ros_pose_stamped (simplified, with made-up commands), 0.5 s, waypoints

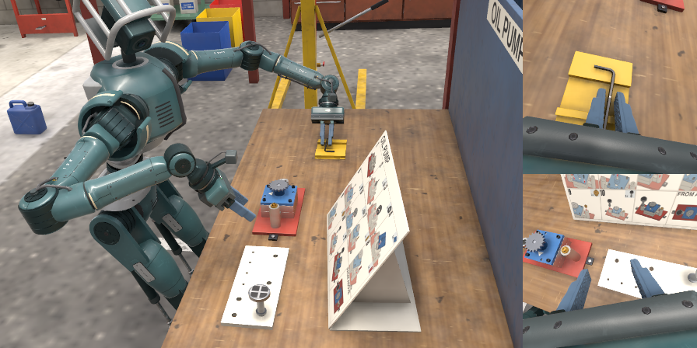R 410 -349 1027, 58 27 -77, 43 -90 1, 61. L 557 268 883, -2 -70 -71, -100 3 -1, 15. Base. Camera 679 -1374 1743, -18 84 -51, 98 17 -8
right_pose: {position: {x: 0.4098, y: -0.3492, z: 1.0273}, orientation: {x: -0.917, y: -0.208, z: -0.333, w: 0.073}}
right_gripper: {position: 0.0611}
left_pose: {position: {x: 0.5565, y: 0.2683, z: 0.8826}, orientation: {x: 0.642, y: -0.665, z: 0.268, w: 0.271}}
left_gripper: {position: 0.0150}
base: {forward: 0.0000, left: 0.0000, turn_left: 0.000}

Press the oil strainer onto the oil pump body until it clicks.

right_pose: {position: {x: 0.4138, y: -0.3626, z: 1.0273}, orientation: {x: -0.919, y: -0.194, z: -0.337, w: 0.068}}
right_gripper: {position: 0.0641}
left_pose: {position: {x: 0.5560, y: 0.2696, z: 0.8996}, orientation: {x: 0.642, y: -0.665, z: 0.267, w: 0.271}}
left_gripper: {position: 0.0224}
base: {forward: 0.0002, left: 0.0001, turn_left: 0.000}
